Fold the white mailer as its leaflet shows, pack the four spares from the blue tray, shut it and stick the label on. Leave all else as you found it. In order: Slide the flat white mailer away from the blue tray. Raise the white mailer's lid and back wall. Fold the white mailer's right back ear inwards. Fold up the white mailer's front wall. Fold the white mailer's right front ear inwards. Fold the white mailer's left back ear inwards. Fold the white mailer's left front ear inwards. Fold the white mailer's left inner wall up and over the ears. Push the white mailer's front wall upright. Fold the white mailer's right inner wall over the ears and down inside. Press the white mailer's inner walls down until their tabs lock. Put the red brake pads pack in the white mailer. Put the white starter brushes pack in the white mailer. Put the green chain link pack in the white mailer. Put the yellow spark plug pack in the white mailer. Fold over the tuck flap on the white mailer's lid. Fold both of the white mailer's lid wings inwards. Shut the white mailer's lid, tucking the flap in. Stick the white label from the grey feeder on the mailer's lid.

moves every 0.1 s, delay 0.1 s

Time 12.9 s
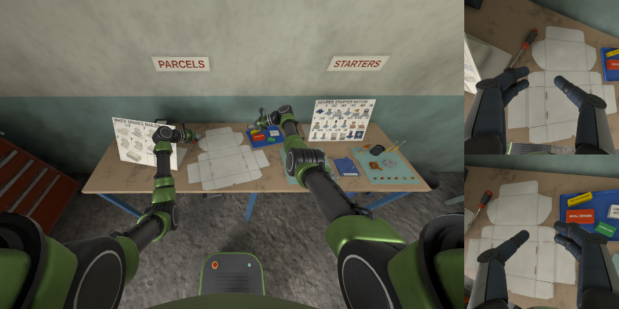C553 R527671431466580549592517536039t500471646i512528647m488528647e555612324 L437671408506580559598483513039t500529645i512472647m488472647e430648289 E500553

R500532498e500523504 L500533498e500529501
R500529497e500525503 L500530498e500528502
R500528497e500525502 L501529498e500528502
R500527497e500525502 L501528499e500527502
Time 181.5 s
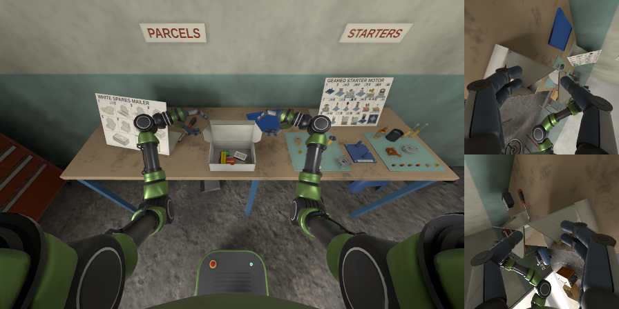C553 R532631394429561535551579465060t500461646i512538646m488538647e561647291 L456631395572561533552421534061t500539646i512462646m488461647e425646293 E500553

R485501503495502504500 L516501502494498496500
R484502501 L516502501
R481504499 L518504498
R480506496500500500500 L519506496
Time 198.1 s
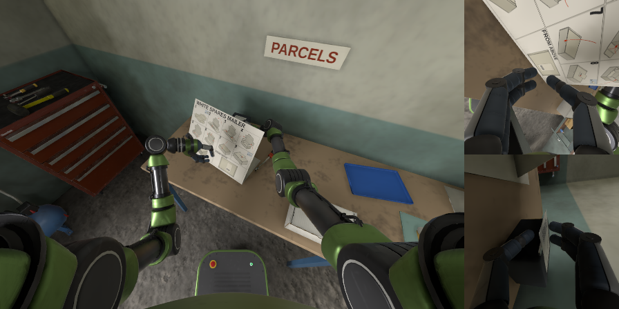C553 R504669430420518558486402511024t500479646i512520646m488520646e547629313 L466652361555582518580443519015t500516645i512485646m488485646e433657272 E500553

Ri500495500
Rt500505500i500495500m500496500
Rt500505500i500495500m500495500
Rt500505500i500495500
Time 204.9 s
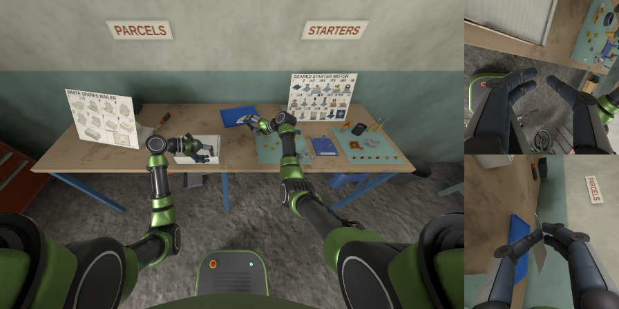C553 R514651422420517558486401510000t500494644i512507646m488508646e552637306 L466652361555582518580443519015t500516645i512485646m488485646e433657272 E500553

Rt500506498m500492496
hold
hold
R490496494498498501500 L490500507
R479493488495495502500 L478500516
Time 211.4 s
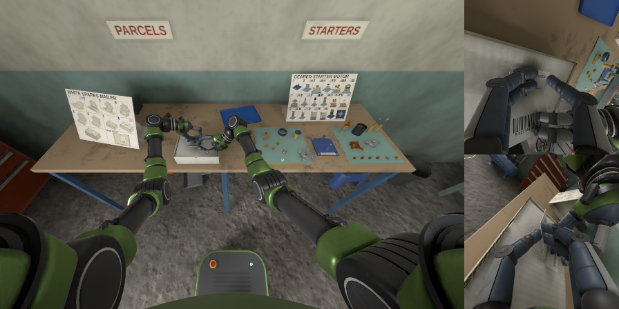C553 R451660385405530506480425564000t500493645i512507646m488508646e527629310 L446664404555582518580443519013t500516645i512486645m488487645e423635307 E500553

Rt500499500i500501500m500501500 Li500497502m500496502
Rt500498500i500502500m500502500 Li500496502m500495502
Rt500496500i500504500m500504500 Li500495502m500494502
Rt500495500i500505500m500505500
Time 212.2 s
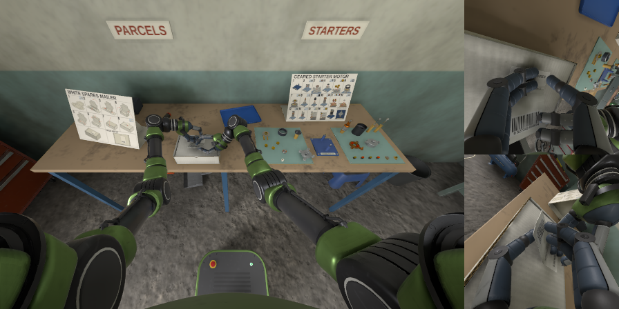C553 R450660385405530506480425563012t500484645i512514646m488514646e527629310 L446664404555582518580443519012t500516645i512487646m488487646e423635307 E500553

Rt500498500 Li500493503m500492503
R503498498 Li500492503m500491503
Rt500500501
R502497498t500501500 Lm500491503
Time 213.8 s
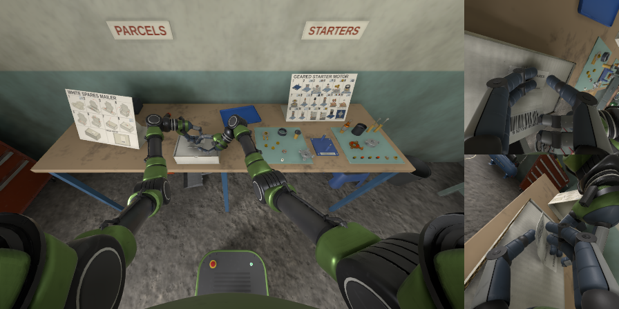C553 R451659385405530506480425563014t500484645i512515646m488515647e527630310 L447664404555582518580443519014t500516645i512485647m488485646e422635307 E500553

R501499497
R501499496
R501499496 Lm500490503
R502499496
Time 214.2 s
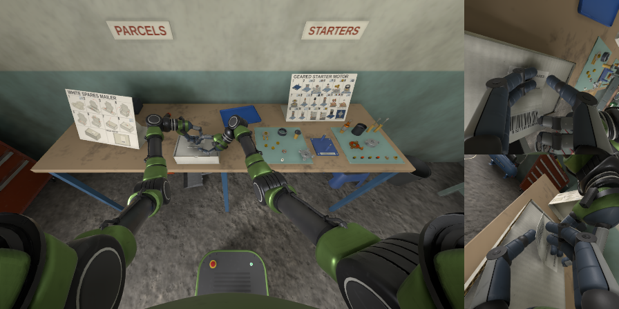C553 R451659384405530506480425563014t500484645i512515646m488515647e527631309 L447664404555582518580443519015t500516645i512485647m488485646e422635307 E500553

R502499496
R502499496
R502499496
R502499496
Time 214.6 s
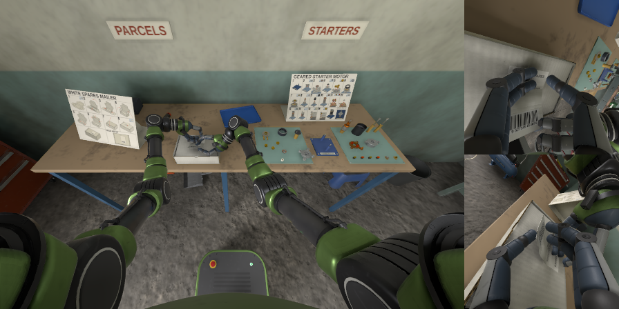C553 R451659383405530506481425564014t500484645i512515646m488515647e527632308 L447664404555582518580443519015t500516645i512485647m488485646e422635307 E500553

R502499495
R502499495
R502499495
R501499496
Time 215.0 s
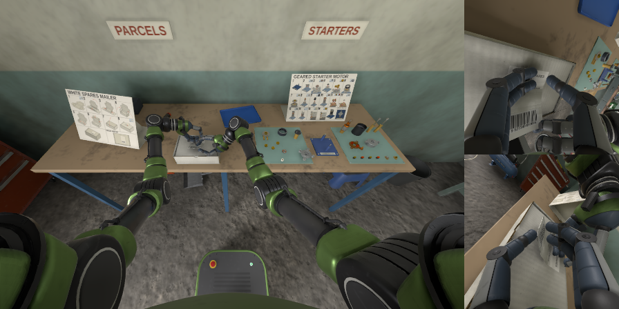C553 R452658381405530506480425563014t500484645i512515646m488515647e528633307 L447664404555582518580443519015t500516645i512485647m488485646e422635307 E500553

hold
hold
Lm500489503
hold
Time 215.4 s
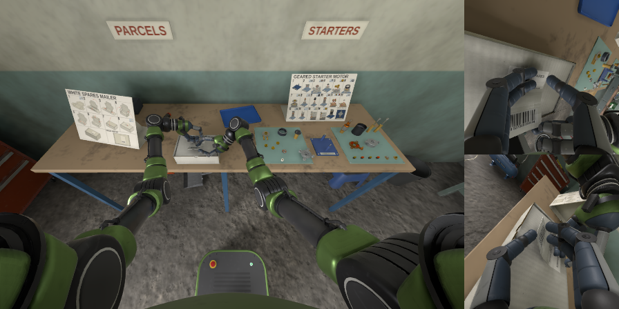C553 R452658381405530506480425564014t500484645i512515646m488515647e528634306 L447664404555582518580443519015t500516645i512485647m488485646e422635307 E500553

hold
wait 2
R500500500
hold
hold
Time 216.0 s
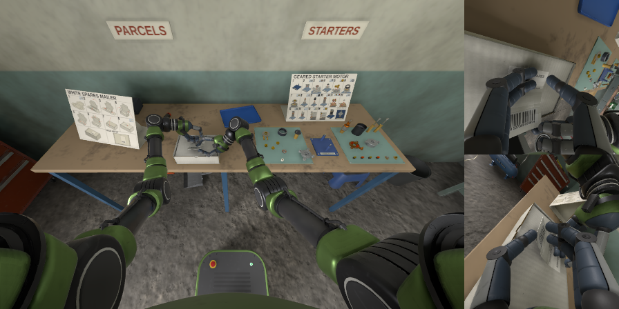C553 R452658381405530506480425564014t500484645i512515646m488515647e528634306 L447664404555582518580443519015t500516645i512484647m488485646e422635307 E500553

hold
hold
R501499498 Lm500489504
R501499497
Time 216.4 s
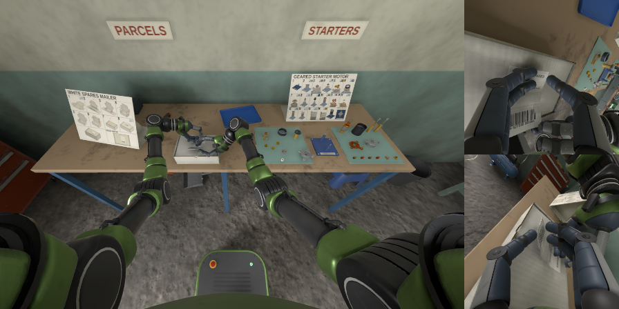C553 R452658381405530506480425563014t500484645i512515646m488515647e528634306 L447664404555582518580443519015t500516645i512484647m488485646e422635307 E500553

R501499496
R502499496
R502499495 Lm500489503
R503499494
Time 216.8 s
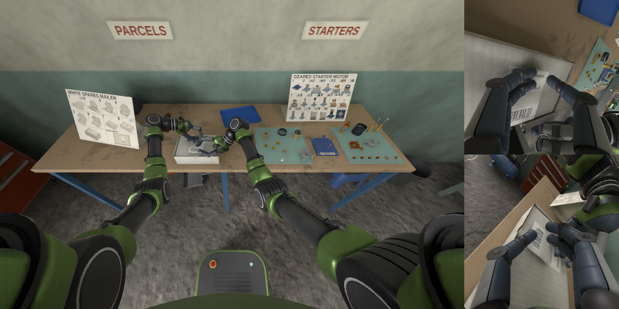C553 R452658380405530506480425563014t500484645i512515646m488515647e528635306 L447663404555582518580443519015t500516645i512484647m488485647e422635307 E500553

R503499493
R503499493
R502499494
Li500493502
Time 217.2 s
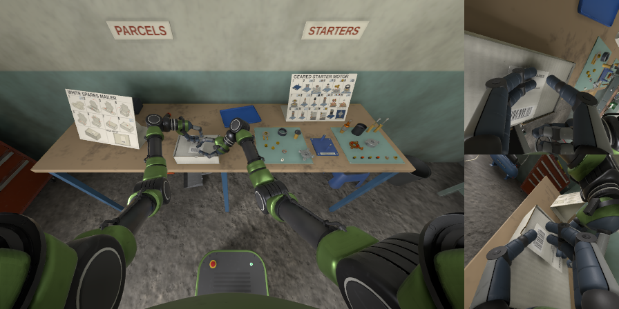C553 R453658378405530506480425563014t500484645i512515646m488515647e529637304 L446663404555582518580443519015t500516645i512484647m488485647e422635307 E500553

hold
Lm500489502
hold
hold
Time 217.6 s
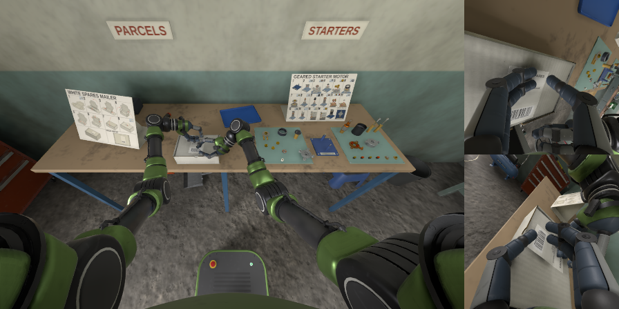C553 R453658377405530506480425564014t500484645i512515646m488515647e529637303 L446663404555582518580443519015t500516645i512484647m488485647e422635307 E500553

hold
R506496496502504499500t500491500i500509500m500509500 L501498493m500489503
R512492492504508498500t500483500i500517500m500517500 L501492488
R523488488506512497500t500484500i500517500m500516500 L501491480
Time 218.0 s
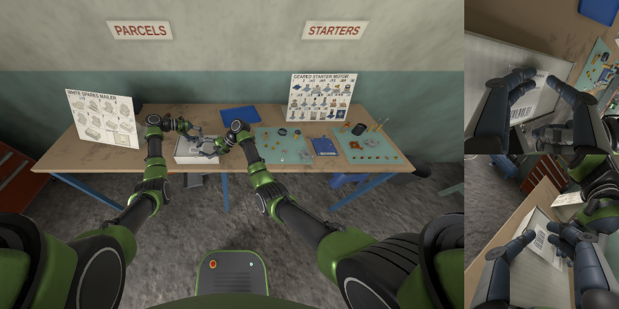C553 R454657377405530508481425563023t500479646i512519646m488519647e529638302 L447663403555582518580443519017t500516645i512483647m488483647e422635307 E500553

R531485486508516496500 L501492475i500496501
R538484488509518495500i500505500 L501498474i500503499m500497500
R541485491510519494500m500502500 L501503477i500506498m500504499
R542486494510519494500 L501508484m500508498
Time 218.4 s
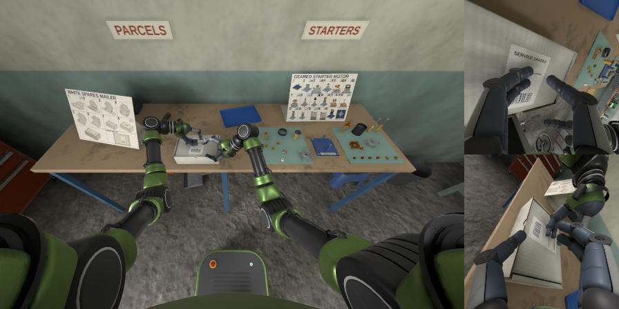C553 R464653373410534527488420559049t500466646i512533646m488532647e534647291 L447661396554582518580443519022t500516645i512480648m488475649e423640301 E500553

R542487496510519494500 L501510491i500504499m500508498
R542488497510519495500 L501507496m500506498
R542488497510519495500 L501505498m500503499
R542488497510519494500 Lm500501500
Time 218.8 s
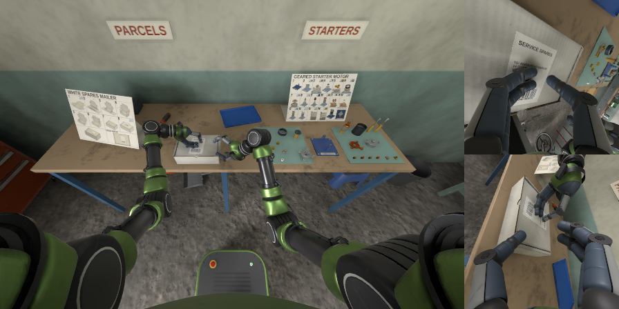C553 R478649373421535550494415552049t500466646i512533646m488533647e539653281 L446664394555582518580443519014t500516645i512485646m488485646e424643298 E500553

R542487497510519494500 L501500499
R542487498510519494500 L502494496i500498501m500499501
R541488498510519494500 L502488492i500497501m500498501
R535490497509516495500 L501488485
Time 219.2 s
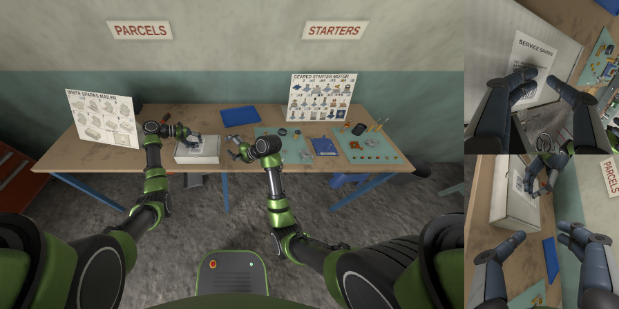C553 R492645373436534569498410543050t500466646i512533646m488533647e542656272 L447664393555582518580443519014t500516645i512485646m488486646e424643298 E500553

R527492497507512496500 L500492480i500499500
R516495498504508498500 L500499477
R508498499 L500505479
L500508485
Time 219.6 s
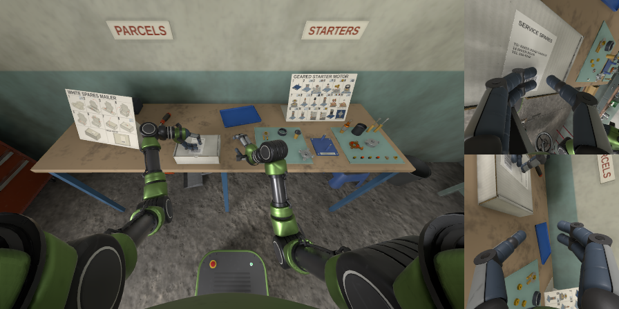C553 R500643373447531579500407536050t500466646i512533646m488533647e544658266 L447661387554582518580443519015t500516645i512484647m488485647e424646294 E500553

L500510492
hold
hold
L501501499
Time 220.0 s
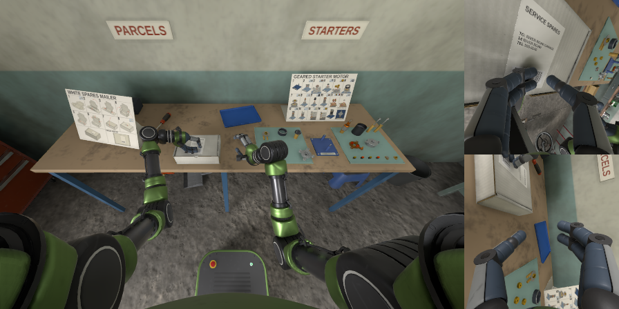C553 R500643373448531580500407536050t500466646i512533646m488533647e544658265 L446664385555582518580443519014t500516645i512485646m488485646e425648290 E500553

L501500499
L501495499m500498500
L501487499t500505501i500494501m500493501
L502470500503499503500t500513500i500486500m500485500
L500456500507499506500t500517500i500483500m500483500
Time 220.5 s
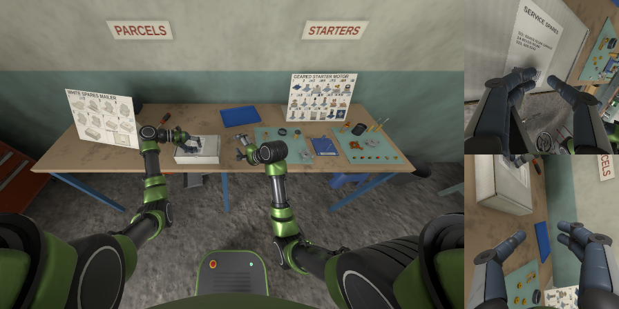C553 R500643373448531580500407536050t500466646i512533646m488533647e544658265 L446662385554582518580443519020t500519646i512482647m488482647e425648290 E500553

L487454498509499509500m500488500
L470460496510499509500
L455469493510499510500i500498500
L446477492510499510500
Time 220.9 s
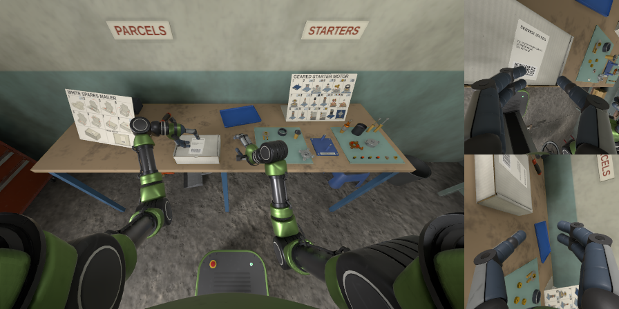C553 R500643373448531580500407536050t500466646i512533646m488533647e543658265 L441649385547584527585449515049t500534646i512467647m488468647e423647292 E500553

R500499499 L443481492510499510500
L443484492510499509500
L452486493508500508500
L463489494506500507500
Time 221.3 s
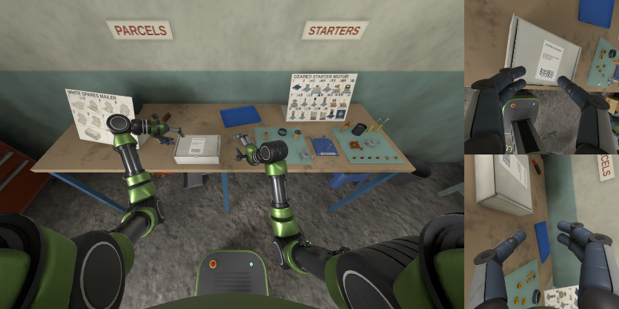C553 R500643373448531580500407536050t500466646i512533646m488533647e544658265 L422643383537585537589456510050t500534646i512467647m488467647e417645292 E500553

L478493496
hold
L497498498501500501500
L500499499
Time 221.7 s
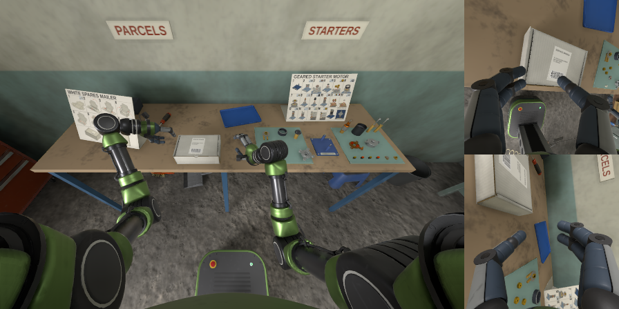C553 R500643373448531580500407536050t500466646i512533646m488533647e544658265 L415641382533585540591460509050t500534646i512467647m488467647e414644292 E500553

hold
hold
hold
hold
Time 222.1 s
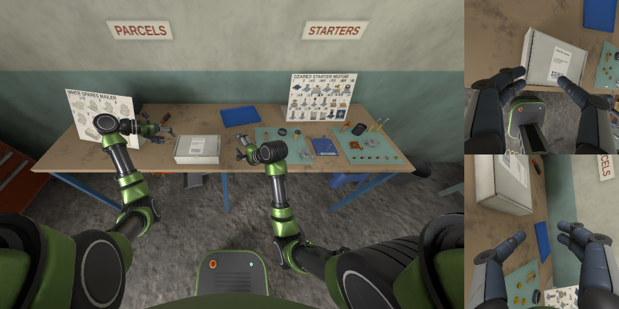C553 R500643373448531580500407536050t500466646i512533646m488533647e544658265 L415641382533585541591460508050t500534646i512467647m488467647e413644292 E500553

hold
hold
hold
hold
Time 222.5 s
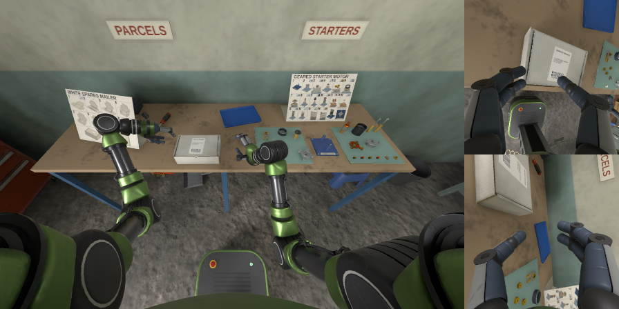C553 R500643373448531580500407536050t500466646i512533646m488533647e544658265 L415641382533585541591460508050t500534646i512467647m488467647e413644292 E500553

done
